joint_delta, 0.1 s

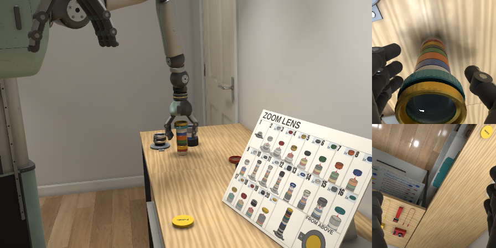R joints 135 -2 -116 81 -71 48 81, 515 45 1348, 0 0 -100, 0 100 0, 126, tips 0 -75 145, 23 74 147, 0 74 147, -23 74 147. L joints -9 107 -93 95 12 12 -47, 27 683 935, 0 0 -100, 75 66 -1, 79, tips 0 49 145, 23 -48 146, 0 -48 147, -23 -48 146. Torso joints 920. Base. Camera 1231 -270 1363, -75 61 -24, 64 77 -5

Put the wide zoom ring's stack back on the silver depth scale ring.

L509500495500495501550501t500501500i500500500m500500500r500500500 B500500500
